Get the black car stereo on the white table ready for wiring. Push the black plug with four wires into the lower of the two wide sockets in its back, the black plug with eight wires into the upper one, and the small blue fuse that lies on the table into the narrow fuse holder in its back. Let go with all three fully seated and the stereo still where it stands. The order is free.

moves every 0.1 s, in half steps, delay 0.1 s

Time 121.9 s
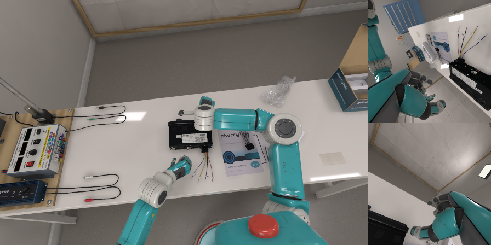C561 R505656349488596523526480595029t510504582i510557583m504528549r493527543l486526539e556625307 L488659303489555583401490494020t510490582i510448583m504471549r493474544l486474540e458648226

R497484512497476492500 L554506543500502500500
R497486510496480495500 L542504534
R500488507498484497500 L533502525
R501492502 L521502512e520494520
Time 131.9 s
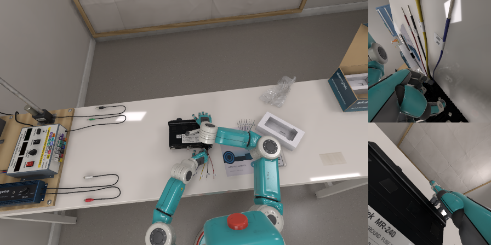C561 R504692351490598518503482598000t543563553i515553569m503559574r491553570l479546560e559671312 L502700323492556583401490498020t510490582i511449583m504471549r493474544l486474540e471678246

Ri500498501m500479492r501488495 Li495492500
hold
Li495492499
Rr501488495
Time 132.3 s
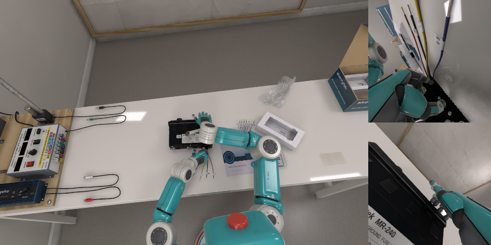C561 R504692351490598518503483598000t543563553i515553569m503559573r491553570l479546560e559671312 L502700324492556583401490498020t510490582i511449583m504471549r493474544l486474540e471678246

hold
Rr501487495 Li494492499
Rm501480491
R499504488 L501500504
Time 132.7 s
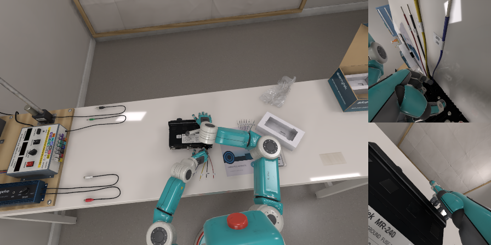C561 R504692351490598518503483598000t543563553i515553569m503559573r491553570l479546560e559671312 L502701324492556583401490498020t510490582i510449582m504471549r493474544l486474540e471678246

R498504491 L501500502
R498502494 L500500500
R499502496i500500501r501489496 L500500497i495492500
R499500496i500501500m499483494 L502500496
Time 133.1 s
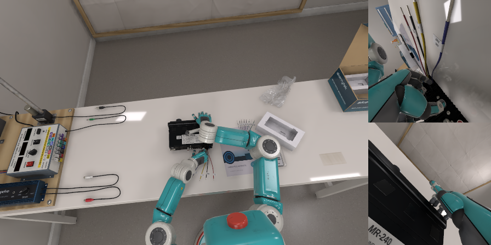C561 R504693352490598517503483598000t543563553i515551570m504555571r491548568l479546560e558671312 L502701324492556583401490497021t510490582i509447582m504471549r493474544l486474540e471678246

R500500497m499485495r501493498 L502498496i496494500
R500494497i500501499m499487496r501496498 L500496493
R500486497m499489497r500498499 L499492488i497498500
R500468497m499492498r500499500 L499482481i498501500
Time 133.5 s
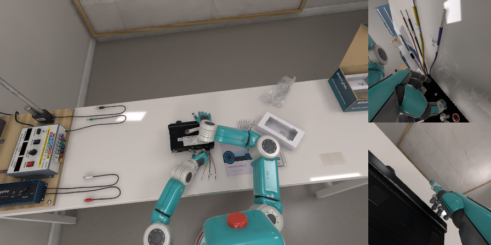C561 R504692353490598517503483599000t543563553i515552569m504547570r493543566l479546560e558671312 L502701322491555583401489497024t510490582i508441583m504471549r493474544l486474540e469677245

R500452497m499496499r499506503 L498474477i499504500
R500458497m500507503r499508503 L500478480i501506500
R500480497m500511504r499508502 Li502505500
Rm500510503
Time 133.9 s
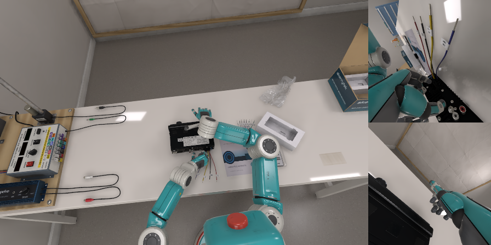C561 R504685353490598517503483599000t543563553i515553569m503545571r492549569l479546560e556668312 L502697319491555583401490496022t510490582i508445583m504471549r493474544l486474540e467674242

Rm500508502 Li501502500
hold
hold
hold
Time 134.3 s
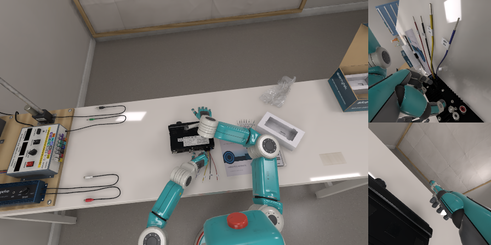C561 R504685353490598517503483599000t543563553i515553569m503555574r491552569l479546560e556668312 L502697319491555583401490496021t510490582i510448583m504471549r493474544l486474540e467674242

hold
hold
hold
hold
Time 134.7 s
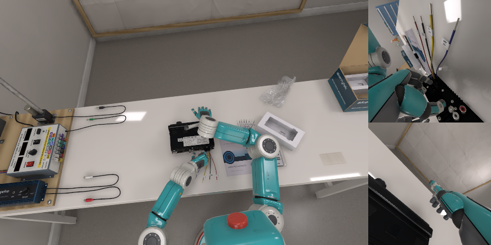C561 R504685353490598517503483598000t543563553i515553569m503555574r491552569l479546560e556668312 L502697319491555583401490496021t510490582i510448583m504471549r493474544l486474540e466674242

hold
hold
hold
hold
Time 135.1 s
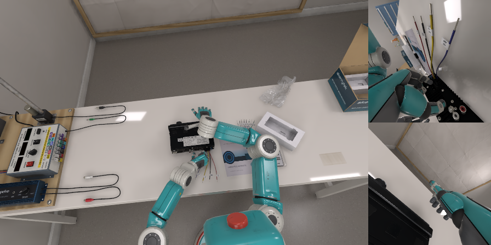C561 R504685353490598517503483599000t543563553i515553569m503555574r491552569l479546560e556668312 L502697319491555583401490496021t510490582i510448583m504471549r493474544l486474540e466674242

hold
hold
hold
hold
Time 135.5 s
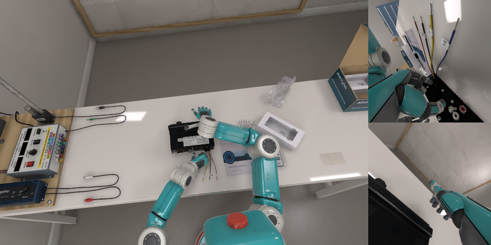C561 R504685353490598517503483598000t543563553i515553569m503555574r491552569l479546560e556668312 L502697319491555583401490496021t510490582i510448583m504471549r493474544l486474540e466674242

L482496496500498500500
L464492494500496500500
L456490495500494500500
L458490496
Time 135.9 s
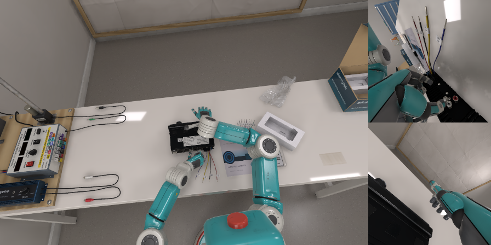C561 R504685353490598517503483599000t543563553i515553569m503555574r491552569l479546560e556668312 L497696319489555583401490494021t510490582i510448583m504471549r493474544l486474540e465674241

L464492499500496500500
L474496502
L485498506
L494498509
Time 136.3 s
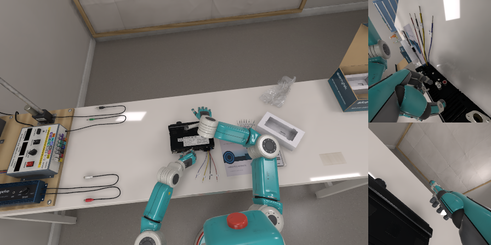C561 R504685353490598517503483598000t543563553i515553569m503555574r491552569l479546560e556668312 L489695321487555582401490492021t510490582i510448583m504471549r493474544l486474540e464675241

L500498507e513496508
L500498503
L498498501
L497498502501504502500
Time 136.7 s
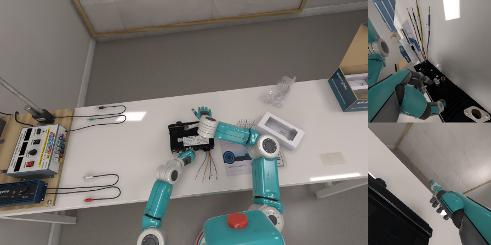C561 R504685353490598517503483598000t543563553i515553569m503555574r491552569l479546560e556668312 L489695323487555582401490492021t510490582i510448583m504471549r493474544l486474540e466674242

L496498505501506502500
L496498505500506500500
L495498504500504500500
L495498504500504500500e518496511
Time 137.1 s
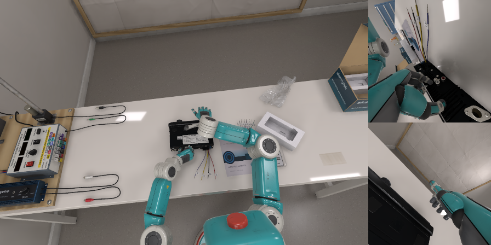C561 R504685353490598517503483599000t543563553i515553569m503555574r491552569l479546560e556668312 L488695324490555583401489495020t510490582i510448583m504471549r493474544l486474540e468675244

L495498504500506500500
L496498501500506500500
L499498496
L501498487
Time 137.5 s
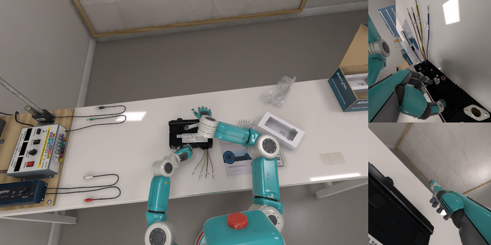C561 R504685353490598517503483599000t543563553i515553569m503555574r491552569l479546560e556668312 L487694326494555583401489499020t510490582i510448583m504471549r493474544l486474540e471675246

L499496468
L496494454
L497496462
hold
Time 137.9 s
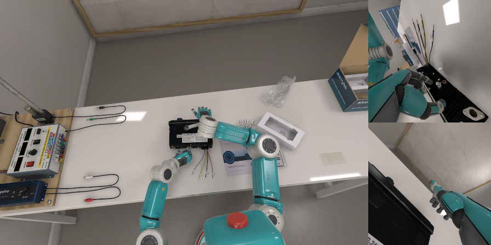C561 R504685353490598517503483598000t543563553i515553569m503555574r491552569l479546560e556668312 L486694320493555583401489499020t510490582i510448583m504471549r493474544l486474540e465674241

hold
hold
hold
Rt504494504i499502505m500497499
Rt508475516i498507511m500488495r500493498l500497499
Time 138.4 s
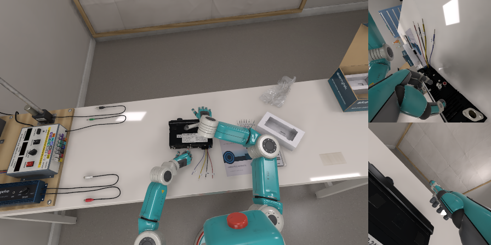C561 R504685353490598517503483599000t543563553i515553569m503555574r491552569l479546560e556668312 L486694320493555583401489499020t510490582i510448583m504471549r493474544l486474540e464674240

Rt496455526i496513512m500479487r501484492l502489496
Rt472442525i496513507m501478480r502478482l505483488
Rt464455514m500486483r502483479l506485484
Rt472470502m500495491l506491484
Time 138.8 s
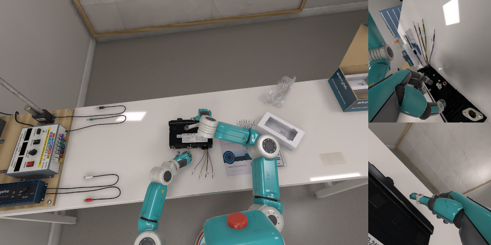C561 R504685353490598517503483598019t541521579i512567582m503535561r492535561l480534555e556668312 L486694320493555583401489499020t510490582i510448583m504471549r493474544l486474540e464674240

Rm501499495l504496492
Rt493494498m501499497r500499496l501499496
L501496494
R500490497e493496500 L501490494e504496502
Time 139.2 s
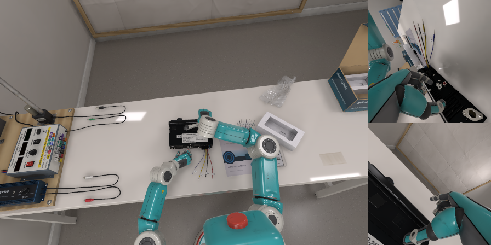C561 R504685353490598517503483598047t512493581i511569582m504529550r493527545l486525541e556668312 L486694320493555583401489499020t510490582i510448583m504471549r493474544l486474540e464674240

R502476496e493488500 L504478495e507484502
R502462496e493478500 L504464495501500502500e510472503
R502454496501500502500e492466499 L502452493e512462503
R502444496e490458497 L501444494e514456502
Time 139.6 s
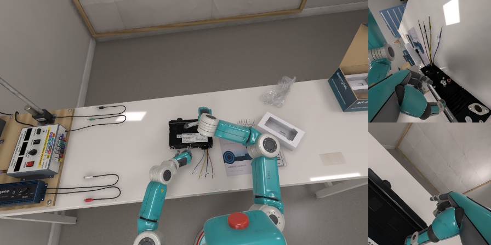C561 R504680353490598517503483599046t510492581i511569582m505529549r493527544l486526540e556665312 L486689320493555583401489499020t510490582i510448583m504471549r493474544l486474540e464670240

R501446494e490456497 L501446494e514454505
R499452496e490458497 L502454496e514456505
R500460497e492462499 L502460496e512466503
R500460497e493462498 L501460494e511466505
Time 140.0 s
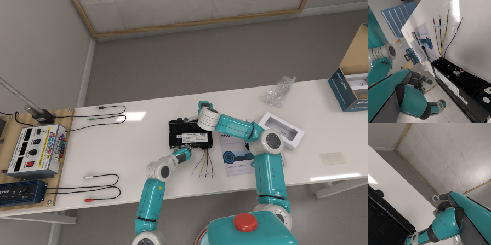C561 R504669353489598518503483598046t510492581i511569582m505529549r493527544l486526540e555656311 L486679320493555583401489499020t510490582i510448583m504471549r493474544l486474540e466660240

R500462497e493464498 L501462494e511464502
R502458496e492462499 L501458494e512462503
R502452496e492456499 L501452494e514458505
R499452496e490454497 L501452494e514458505
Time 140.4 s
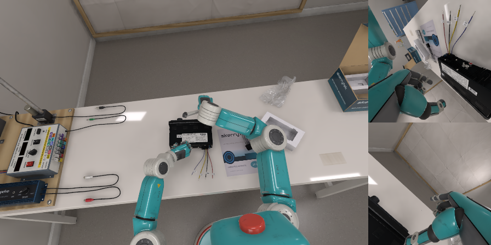C561 R504660353489598517503483598046t510492581i511569582m505529549r493527544l486526540e555646310 L486669320493555583401489499020t510490582i510448583m504471549r493474544l486474540e468649240

R499454496e490458500 L502456496e514458505
R500460497e492460499 L502460496e514462505
R500468497e494464499 L501468494e511466505
R500482497e494476499 L501480494e510480503
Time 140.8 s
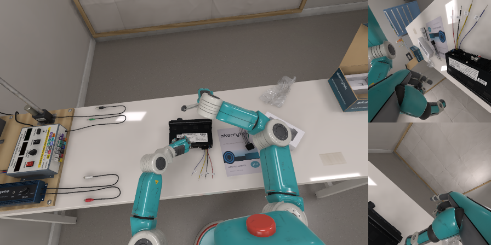C561 R504652353489598518503483598046t510492581i511569582m505529549r493527544l486526540e555639310 L486661320493555583401489499020t510490582i510448583m504471549r493474544l486474540e469643240

R501494494499500498500 Le508494504
hold
hold
R500496497
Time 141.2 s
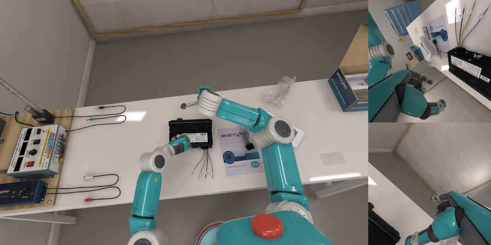C561 R504650353490598517503483599046t510492581i511569582m505529549r493527544l486526540e555636310 L486659320493555583401489499020t510490582i510448583m504471549r493474544l486474540e470640240

hold
hold
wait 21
R515506489500508500500t500504501i499496501 L488498474
R527514483498518501500t500509501i499493501 L476496453
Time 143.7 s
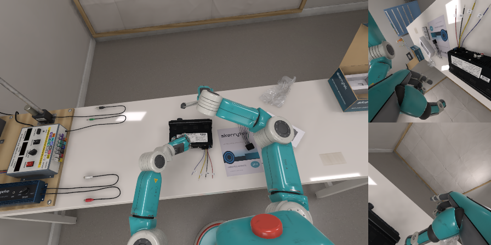C561 R504650353490598517503483599046t510492581i511569582m505529549r493527544l486526540e555636310 L486659320493555583401489499020t510490582i510448583m504471549r493474544l486474540e470640240

R538522477497528502500 L464494434
R545528474494532502500t500506500i500495500 L456494423
R550532473494536502500t500504500i500496500 L451494417
R553532474494538502500 L450492415
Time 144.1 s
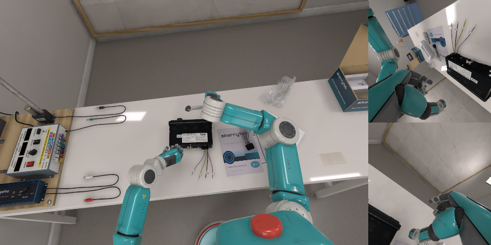C561 R511654349492598516521486597034t510501582i510562583m505529549r493527544l486526540e560638309 L479658308493555583401489499020t510490582i510448583m504471549r493474544l486474540e459640228

R553532474494538502500t500509500i500491500m500500498r500500498l500500498 L450492415
R553532474494536502500t500503500i500497500m499500500r500500499l500500499 L451494417
R553532474494538502500t500498500i500501500r500500501 L455494421
R552532472494538502500m500500501r500500501l500500501 L458494429
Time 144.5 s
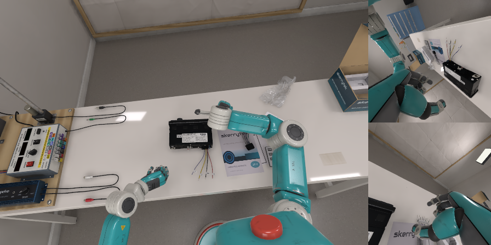C561 R522662344494599514547490588024t510508582i510554583m504529548r493526542l486526538e566640308 L468657291493555583401489499020t510490582i510448583m504471549r493474544l486474540e452641212

R552532472494538502500 L465494439
R553532474494538502500 L468496446
R553532474494536502500 L472496456
R553532474494536502500 L478496464
